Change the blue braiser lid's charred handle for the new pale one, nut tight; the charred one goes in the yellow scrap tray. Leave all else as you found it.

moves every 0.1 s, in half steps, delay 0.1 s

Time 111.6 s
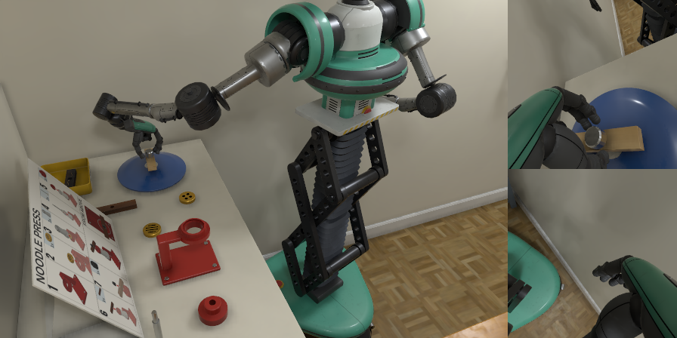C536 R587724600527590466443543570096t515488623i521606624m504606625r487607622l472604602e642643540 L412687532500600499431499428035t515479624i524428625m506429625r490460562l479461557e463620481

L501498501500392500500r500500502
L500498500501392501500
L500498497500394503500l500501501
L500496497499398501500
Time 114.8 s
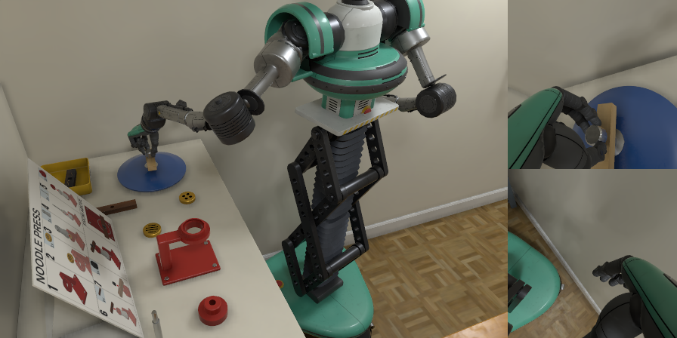C536 R587724600527590466443543570096t515488623i521606624m504606625r487607622l472604602e642643540 L413687533500600499559499419019t517468623i523434625m505435624r491460559l479459554e480609456

L500500497503600500500
L501500499503596500500r500499498l500499498
L501500501501588499500
L501502499500586497500
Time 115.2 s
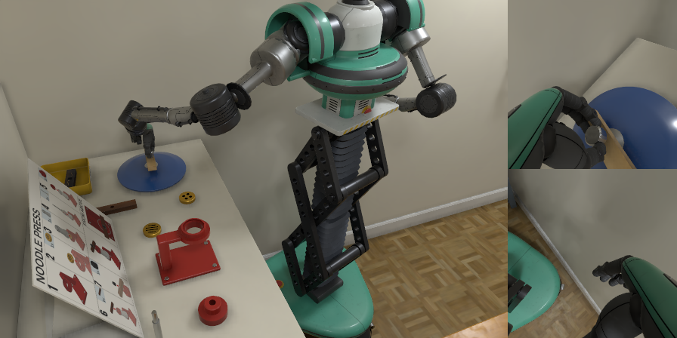C536 R587724600527590466443543570096t515488623i521606624m504606625r487607622l472604602e642643540 L412687533499600500502500400019t515469623i523434625m505435624r490459557l478459552e473611462

L512516484497592494500t501478492r500498499
L511514485498602496500
L499498504501608501500t503480493m501515494
L492490515503610503500i500506498m500518493
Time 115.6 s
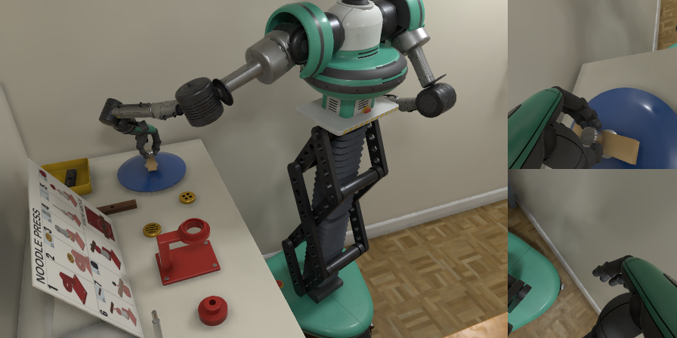C536 R587724600527590466443543570096t515488623i521606624m504606625r487607622l472604602e642643540 L413688531501600499441500420017t512467622i523439624m505432625r490457555l478458551e464614476

L494490513501608501500
L495492512500608500500t499479492m500515494
L498492511499608501500
L498490511500600503500
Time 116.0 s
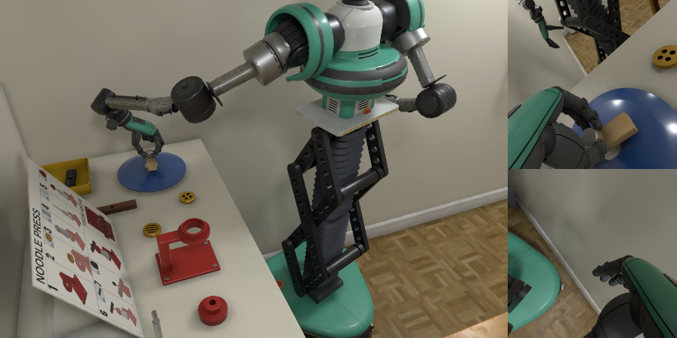C536 R587724599527590467443543570096t515488623i521606624m504606625r487607622l472604602e642643540 L412688531500600501400500494017t518468623i524439624m506434625r490457555l478458551e457620499

L501492511501564501500
L502492510500526500500t496479492
hold
hold
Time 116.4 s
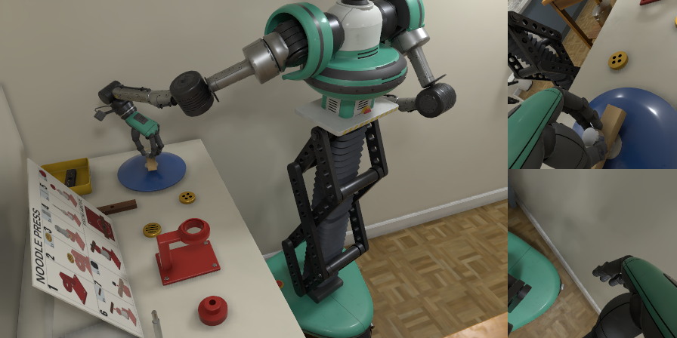C536 R587724599527590467443543570096t515488623i521606624m504606625r487607622l472604602e642643540 L411688532500600500405500532017t518468623i524439624m507433625r490457555l478458551e456620502

Lt497484495i499505499m499512495
L503492508500498503500t499495499i499502500m500504499
L503492508500494503500t500501500i500499500m500499500
L503494508500480500500t500501500
